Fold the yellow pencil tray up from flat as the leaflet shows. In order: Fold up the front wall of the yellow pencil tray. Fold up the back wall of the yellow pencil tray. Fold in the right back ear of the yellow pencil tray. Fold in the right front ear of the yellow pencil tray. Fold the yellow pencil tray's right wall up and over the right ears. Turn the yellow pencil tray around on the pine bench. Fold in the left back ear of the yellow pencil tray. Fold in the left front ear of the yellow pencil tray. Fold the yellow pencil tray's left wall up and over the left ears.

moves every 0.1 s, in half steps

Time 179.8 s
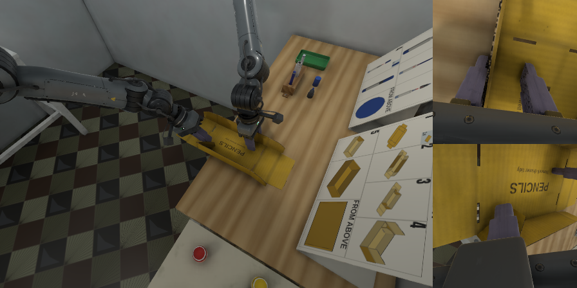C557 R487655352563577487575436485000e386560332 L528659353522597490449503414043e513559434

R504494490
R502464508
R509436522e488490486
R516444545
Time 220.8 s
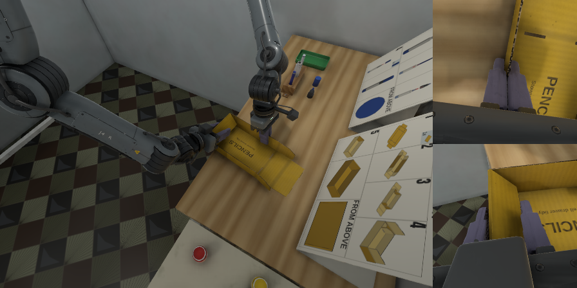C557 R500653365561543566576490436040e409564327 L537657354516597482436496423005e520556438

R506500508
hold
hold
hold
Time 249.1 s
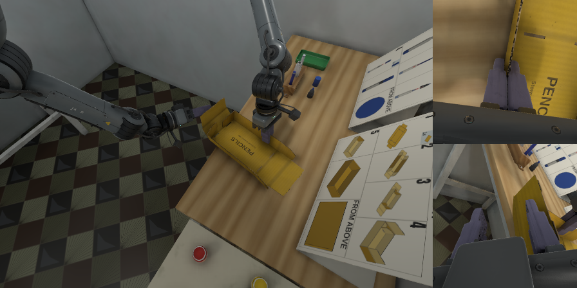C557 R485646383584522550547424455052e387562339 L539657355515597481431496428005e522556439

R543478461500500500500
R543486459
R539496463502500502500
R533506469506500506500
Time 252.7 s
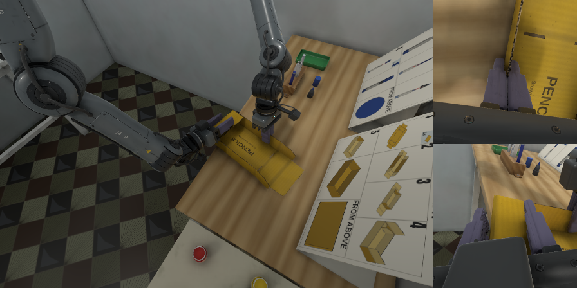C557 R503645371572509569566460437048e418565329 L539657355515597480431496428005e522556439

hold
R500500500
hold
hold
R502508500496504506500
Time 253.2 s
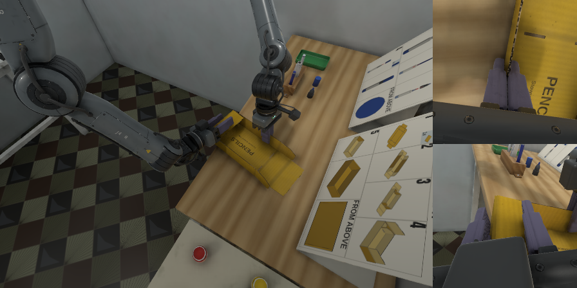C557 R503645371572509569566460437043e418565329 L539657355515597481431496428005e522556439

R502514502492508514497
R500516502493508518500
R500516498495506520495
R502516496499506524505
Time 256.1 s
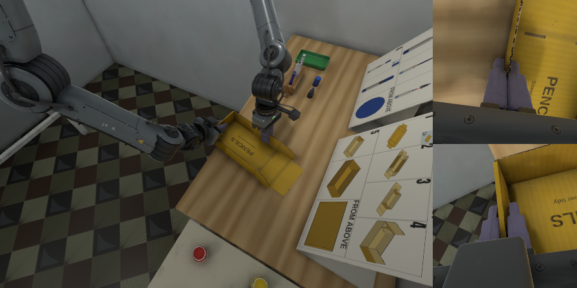C557 R500655372553556564572510431012e407566332 L538657355514597481431496428005e522556439

hold
R498500502500500502497
R498500502500500502497
R498502502500500502497
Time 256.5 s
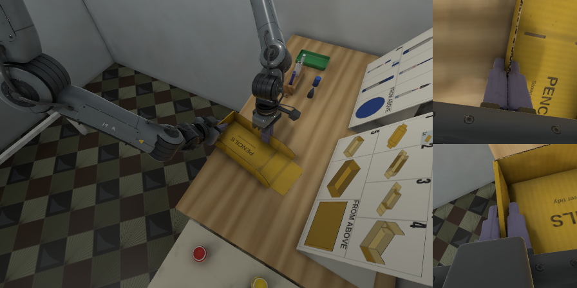C557 R500655372553556564572510431012e407566332 L539657355514597481431496428005e522556439

R498502500
hold
hold
R496502500500498504500
R496504500498498506500
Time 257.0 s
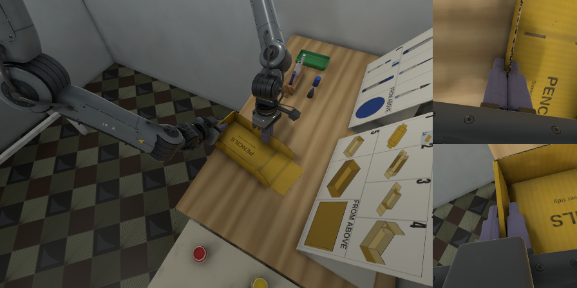C557 R500655372553556563572510431012e407566331 L538657355514597481431496428005e522556439

R496506500496498506500
R496506500496498506500
hold
R496504500
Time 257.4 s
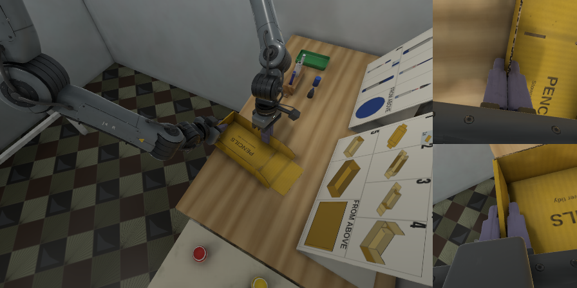C557 R500655371552559562572509431012e407566331 L539657355515597480431496428005e522556439

hold
hold
R496504500500500506520
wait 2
R496502500
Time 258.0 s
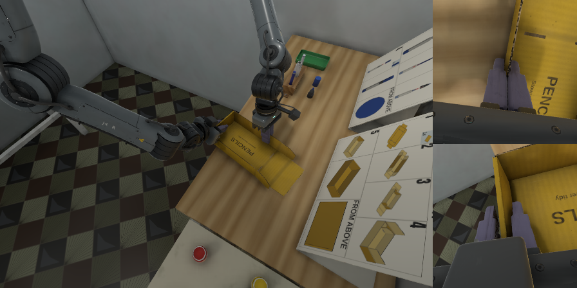C557 R499656372551560562572511431027e407566331 L539657354515597480431496428005e522556439

hold
hold
R504498500492498498504
R508494502480498495500
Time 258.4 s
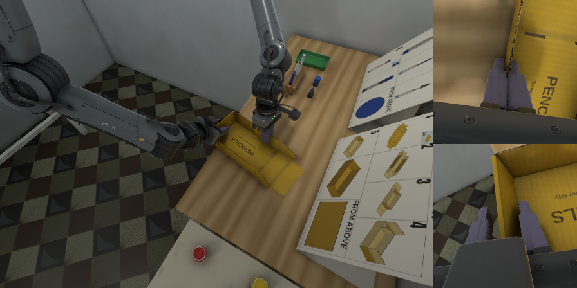C557 R499656371550561561572509431036e406566331 L539657355514597481431496428005e522556439

R508492504480498495500
R504494504490500496500
R502498500
R500500500500500500500
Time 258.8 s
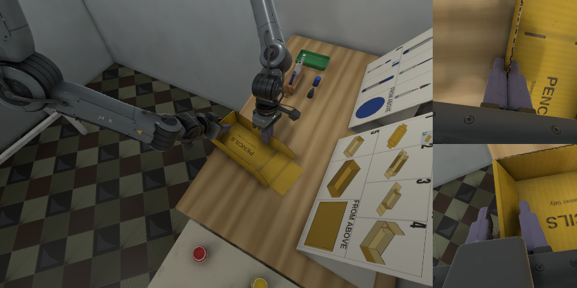C557 R500655372552565555573500431036e403565332 L539657355514597481431496428005e522556439

hold
R502500504504500502494
R506498512510502502500
R510496514512502502486
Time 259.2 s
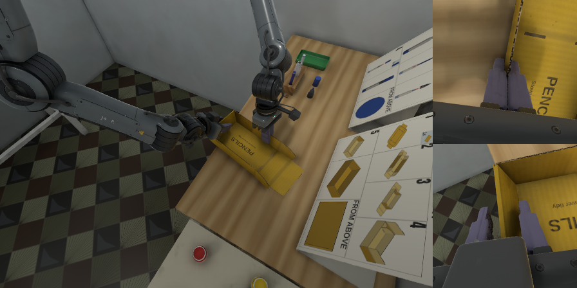C557 R501654373552563558572504431036e405566333 L539657355515597481431496428005e522556439

R508498510512502502500
R504498506510500502500
hold
hold
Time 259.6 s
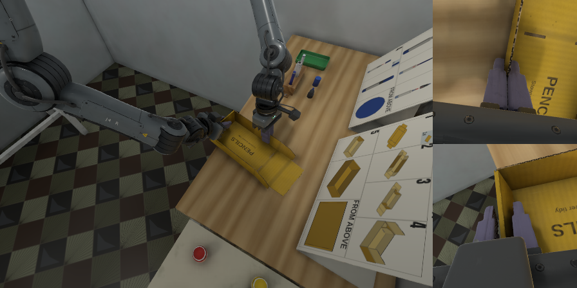C557 R502654374551560561572509431022e407566333 L539657355514597481431496428005e522556439

hold
R500500500500500500488
hold
hold
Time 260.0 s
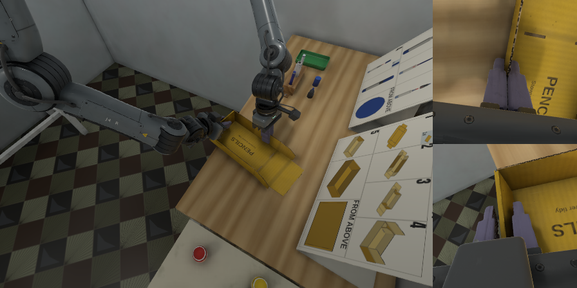C557 R502654374551560561572509431022e407566333 L539657355514597481431496428005e522556439

hold
hold
hold
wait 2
R500506500
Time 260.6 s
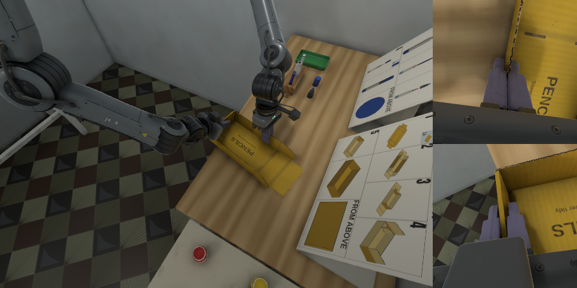C557 R502654374552560561572508431011e407566333 L539657355514597481431496428005e522556439

R500512502
R500514502
R498518502
R498520502
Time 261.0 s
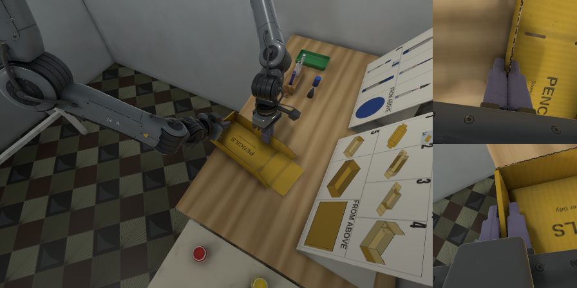C557 R502655374552561560572508431012e408566333 L539657354515597480431496428005e522556439

R498520502
hold
hold
hold
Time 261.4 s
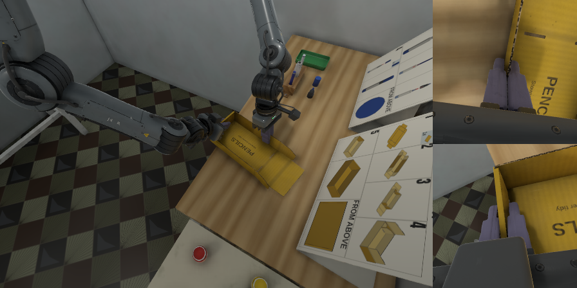C557 R502656374551562560572508431012e408566333 L539657354515597480431496428005e522556439

hold
hold
R498516502504500498506
R500518502504500498510
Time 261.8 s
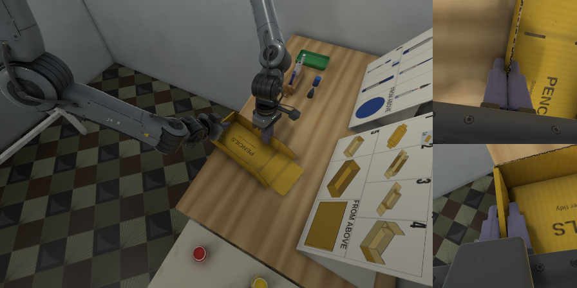C557 R502656374551562560572508431012e408566333 L539657354515597480431496428005e522556439

hold
R500518502506500498500
hold
hold
hold
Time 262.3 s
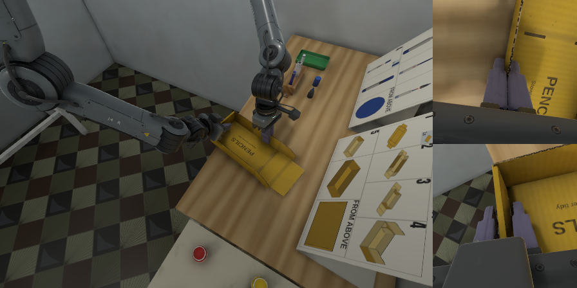C557 R502657374550563559571508430022e408566333 L539657354515597480430496428005e522556439

R500508504
R500504504
R498500504
R498496504
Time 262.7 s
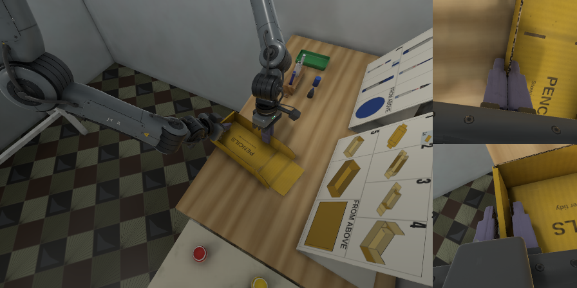C557 R502656374551563559571508430022e408566333 L539657354515597480431496428005e522556439

R498492502
R500492500502500498514
R498494492490500498500
R496498486480500497500
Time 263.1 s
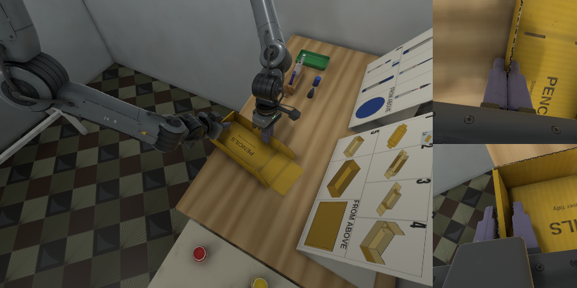C557 R502654373551565557572504430022e406566333 L539657355515597481431496428005e522556439

R494500492484500499500
R498500498
hold
hold
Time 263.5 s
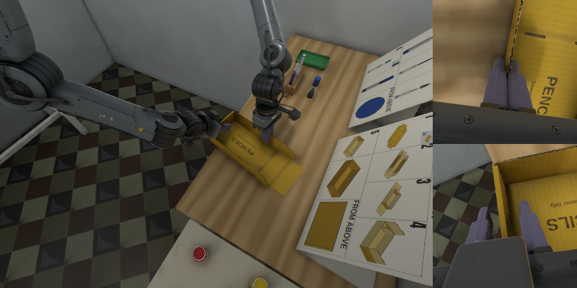C557 R501654372552567553572500430036e403566333 L539657355515597481431496428005e522556439

R500500500
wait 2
R500504500490500510497
R498508498479500521496
R498510498475500525506
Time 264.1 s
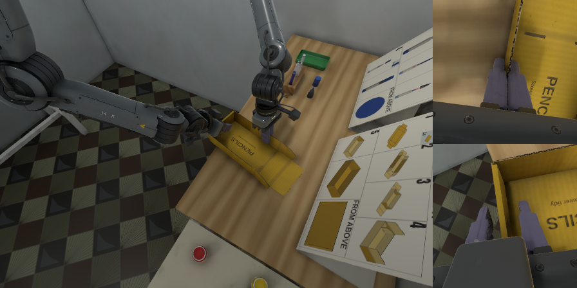C557 R501655372546575548572500430036e404566333 L539657355515597481431496428005e522556439

R496510496473500525500
R496508496473500525500
R496506496475500525500
R496506496475500525500
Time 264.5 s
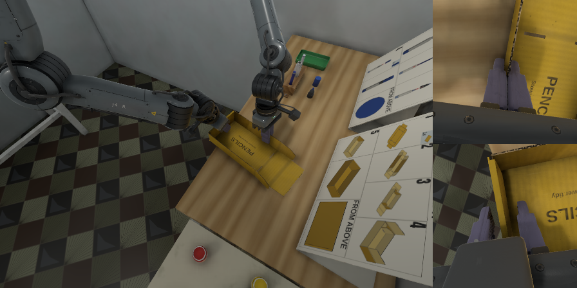C557 R500657371532589533572500430032e408567335 L539657355515597481431496428005e522556439

R496506496473498527497
R496506498475500527507
R496506496475500525500
R494504494473500525500
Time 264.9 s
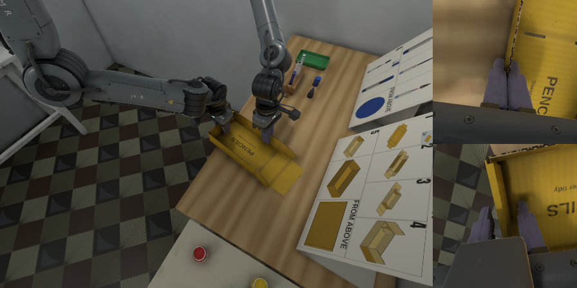C557 R499658370511599512572500430029e416568338 L539657355515597481431496428005e522556439

R496502496475498523500
R498502500484498515500
hold
R498500498
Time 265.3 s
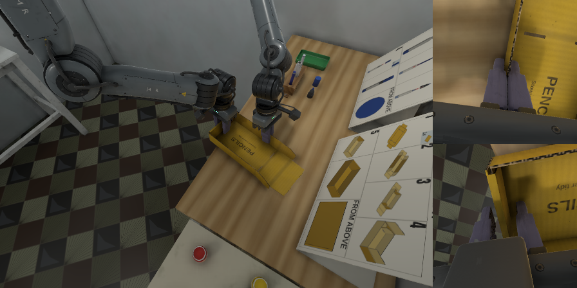C557 R498659370500600500572500431029e423569341 L539657355515597481431496428005e522556439

R500500498500500500503
hold
R500500500500500500496
hold
hold
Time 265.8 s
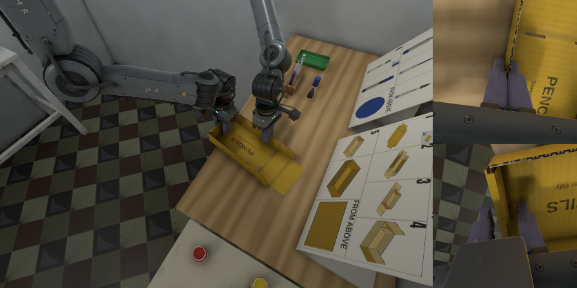C557 R498659370500600500572500431032e423569341 L539657355515597481431496428005e522556439

R500500500500500500477
hold
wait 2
L500500500500500500515
hold
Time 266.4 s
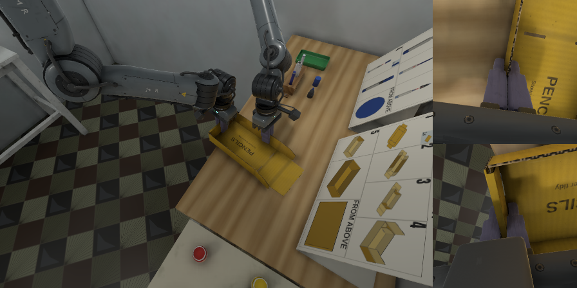C557 R498659370500600500572500431011e423569341 L539657355515597481431496428005e522556439

hold
hold
hold
hold
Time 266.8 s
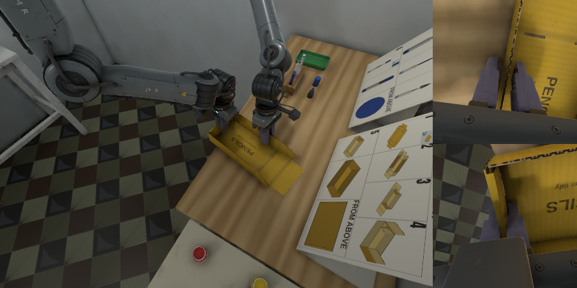C557 R498659370500600500572500431011e423569341 L539657355515597481431496428020e522556439

L500492500
L500448500
R500500498500498500500 L500404500
R492500492500486500500 L502398500e509502532
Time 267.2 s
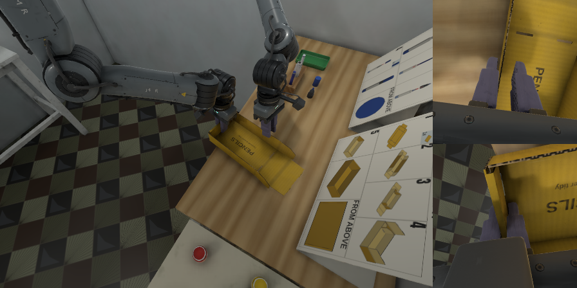C557 R498659370500600500574500433011e423569341 L539642355515597480431496428020e525556444

R481500483500470500500 L504418502500500500480
R475500473500460500500 L508448512496492504500
R479500469502456500500 L515472524490484506500
R481500467502450500500 L509488532488480508500
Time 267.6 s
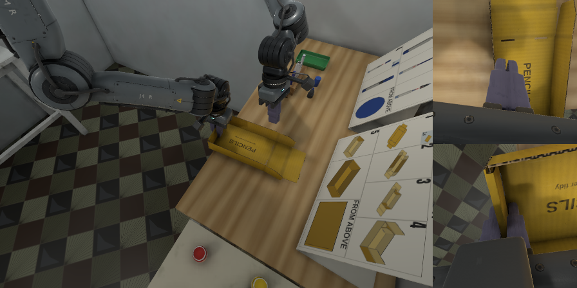C557 R493659363500600501591500459011e421567334 L541632358514596476437490423000e525557451

R481500463500446500500 L495494536488480508500
R484500455500442500500 L487496536486480506500
R488500452500438500500 L487498538486480506500
R498500448500436500500 L487500538488480508500
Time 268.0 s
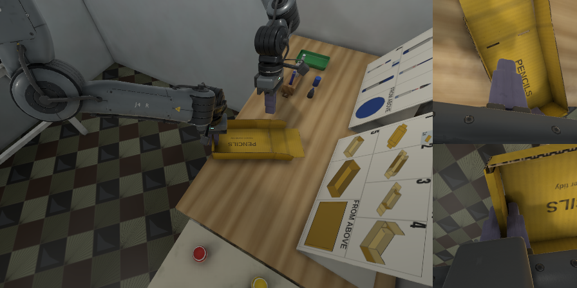C557 R490659355500600500600500499011e422563323 L538631365512594470449480416000e522559465

R504500448500432500500 L487500534488480508500
R512500448500430500500 L487498534486480506500
R520500449500430502500 L485500537486480506500
R530500453500430502500 L485500537488480506500
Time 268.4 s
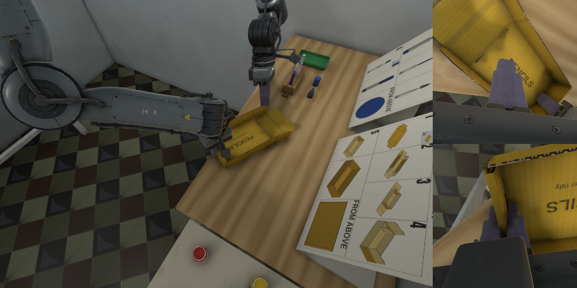C557 R494659342499600500583500556011e430557313 L535631375513592462466468412000e519560478

R539500459500430500500 L485498535488480506500
R543500464500430500500 L485500537486480508500
R547500472500430500500 L485500539486480508500e474494555
R551500480500430500500 L485500537488480506500
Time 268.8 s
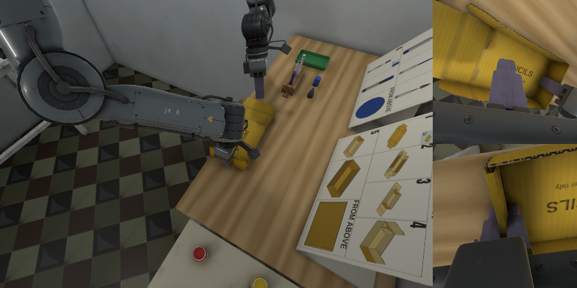C557 R504659334500600500541500591011e442551309 L531631383514588455482457411000e514558491

R554500486500432500500 L483500535488480506500
R554498494500434500500 L485500537486480506500
R554498502500436500500 L485500537486482506500
R550500508500440500500 L485502537488482506500
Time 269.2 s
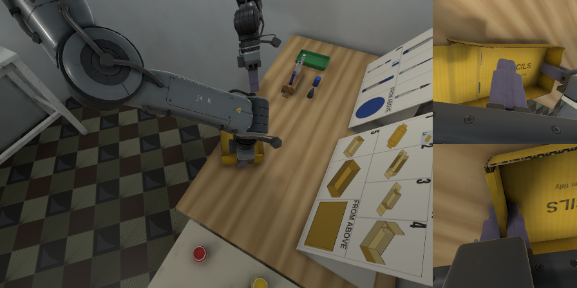C557 R516659334499600500491500600011e457547312 L528631391516584449498448414000e509555502

R548500512500444500500 L485502535488480506500
R543500517500448500500 L485504537486480506500
R537500521500454498500 L485508537486480508500
R531500521500460498500 L487516530488480508500
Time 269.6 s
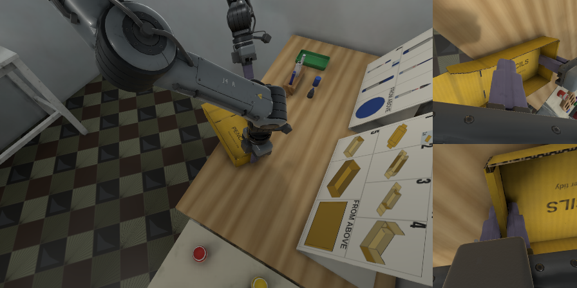C557 R524659337500600500458500591011e468543319 L525632398520580444512441420000e503552511

R527500517500466500500 L489524520488480506500
R514504510500480500500 L494532510486480506500
R504506504 L498536504488482506500
L498522500492488504500
